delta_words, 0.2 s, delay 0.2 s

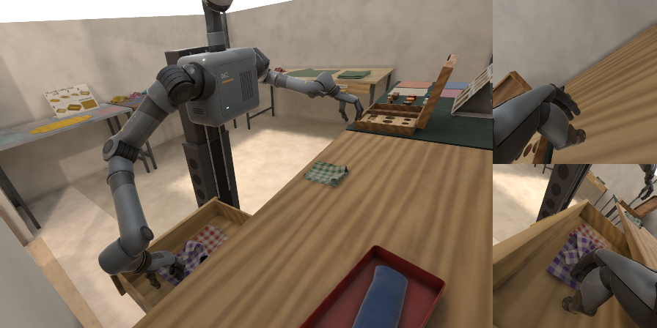R -334 666 522, -4 100 -6, 63 7 77, 41, tips 17 18 124, 26 75 125, 6 75 124, -15 75 121. L 463 416 1145, 18 98 -11, -87 21 44, 28, tips 17 -25 124, 26 -69 125, 6 -69 125, -15 -69 121. Base. Camera 1379, -5 47 88, 99 11 0

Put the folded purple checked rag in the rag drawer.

R right 17 away 20 tipaway 0 open 1t500500500i500501499m500499500r500500500 L right 0 open 1t500500500i500500500m500500500r500500500 B500500500
